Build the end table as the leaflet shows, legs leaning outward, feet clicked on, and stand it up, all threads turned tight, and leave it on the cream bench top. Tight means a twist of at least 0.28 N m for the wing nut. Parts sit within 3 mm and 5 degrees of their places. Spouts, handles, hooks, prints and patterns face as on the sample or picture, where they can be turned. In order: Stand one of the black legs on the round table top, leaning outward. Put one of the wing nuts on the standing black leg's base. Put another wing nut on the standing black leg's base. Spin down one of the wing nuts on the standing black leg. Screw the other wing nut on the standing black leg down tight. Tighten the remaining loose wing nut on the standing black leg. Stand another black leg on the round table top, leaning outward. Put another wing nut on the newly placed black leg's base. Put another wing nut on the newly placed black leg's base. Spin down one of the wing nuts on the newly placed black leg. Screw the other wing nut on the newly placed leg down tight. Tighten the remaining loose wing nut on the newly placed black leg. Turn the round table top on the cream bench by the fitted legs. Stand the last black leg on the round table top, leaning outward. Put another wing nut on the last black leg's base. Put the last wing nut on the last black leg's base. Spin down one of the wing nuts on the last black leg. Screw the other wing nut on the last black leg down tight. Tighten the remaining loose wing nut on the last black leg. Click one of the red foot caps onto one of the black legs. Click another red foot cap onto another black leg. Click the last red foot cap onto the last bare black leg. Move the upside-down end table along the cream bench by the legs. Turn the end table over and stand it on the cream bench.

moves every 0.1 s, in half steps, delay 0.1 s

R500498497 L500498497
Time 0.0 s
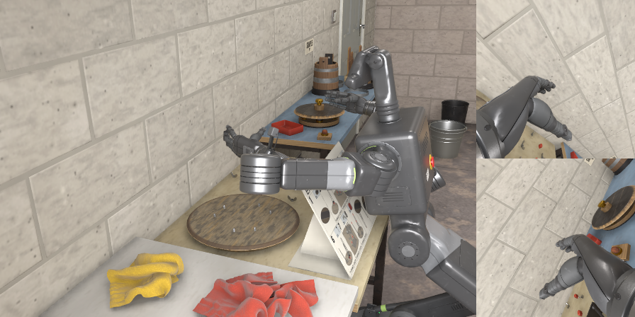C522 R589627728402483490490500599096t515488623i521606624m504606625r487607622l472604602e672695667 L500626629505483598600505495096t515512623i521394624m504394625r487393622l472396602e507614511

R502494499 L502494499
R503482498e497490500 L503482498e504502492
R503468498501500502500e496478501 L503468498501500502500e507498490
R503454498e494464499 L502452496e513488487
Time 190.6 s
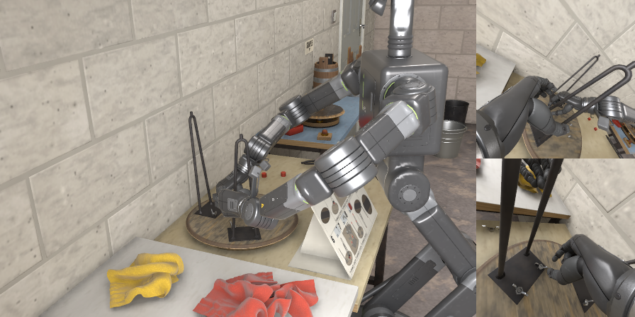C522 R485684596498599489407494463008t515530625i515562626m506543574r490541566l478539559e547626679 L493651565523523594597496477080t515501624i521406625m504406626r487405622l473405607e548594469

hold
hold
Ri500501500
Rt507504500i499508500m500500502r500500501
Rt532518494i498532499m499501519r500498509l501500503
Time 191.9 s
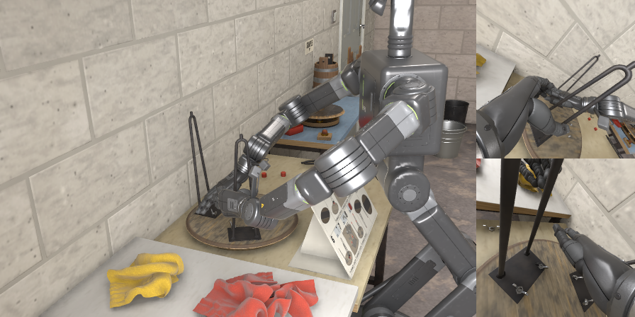C522 R485684596499599490407495463016t558596580i521622615m504632618r484629611l459615593e546626679 L493651565523523594597496477080t515501624i521406625m504406626r487405622l473405607e548594469

Rt481463511i494421517m502402476r506410489l513437504
Rt470457500i499437502m503430455r506424455l517428472
Rt473466493i501469496m502475462r505464450l511455459
Rt484481494i500491498l507487470
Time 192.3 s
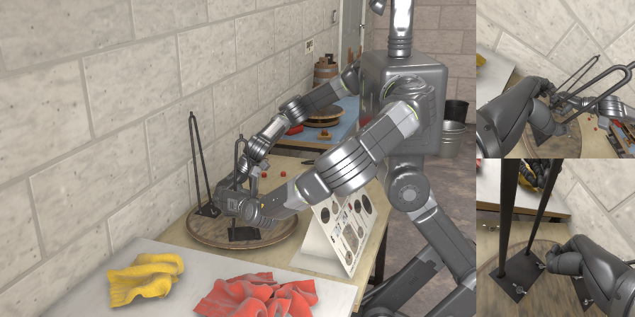C522 R485684596499599490407495464000t530553585i517550625m506544582r490541575l475539573e546626679 L493651565523523594597496477080t515501624i521406625m504406626r487405622l473405607e548594469

Rt493493497i499500500m500499494l503499491
Rt498498499m500500495r500500497l501500495
R510494499496504509500t498498499i500498499m500500497
R522490498493508521500
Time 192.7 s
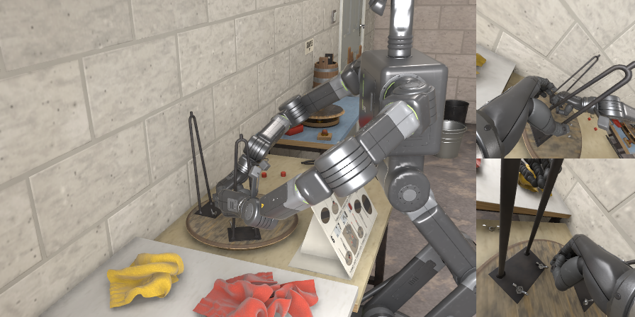C522 R486684596495599489407492465000t522545581i517549625m506544575r490540566l477539560e547626679 L493651565523523594597496477080t515501624i521406625m504406626r487405622l473405607e548594469

R536494496490512530500
R540502495489514536500
R534518497491512529500
R520530497495508518500e536536496
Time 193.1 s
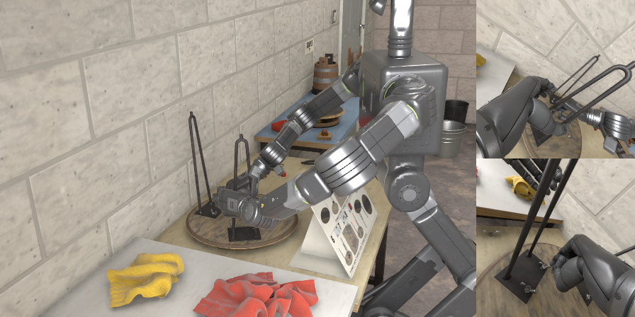C522 R491685595475595484408471473000t522544581i517548624m506544575r490540566l478539560e557636681 L494651565523523594597496477080t515501624i521406625m504406626r487405622l473405607e548594469

R508526498
Ri500499500
hold
hold
